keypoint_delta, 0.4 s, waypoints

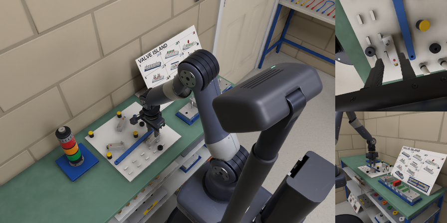R -65 1020 747, 1 100 1, -74 0 68, 32. Base. Camera 1904, 0 76 65, 100 0 0

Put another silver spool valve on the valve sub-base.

R498555500497501498496501497 B500500500
